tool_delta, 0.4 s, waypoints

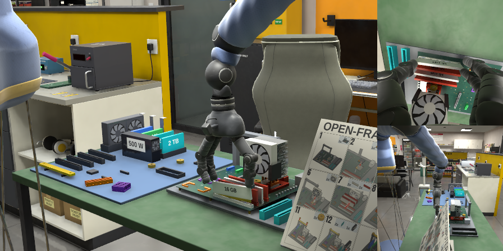R 82 484 1418, 5 100 -6, -75 7 66, 105, tips 0 -65 177, 15 63 178, -15 62 178. Base. Camera 577, -1 24 97, 100 4 0

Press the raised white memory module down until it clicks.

R502496512492500500499t500501499i500500500m500501500 B500500500
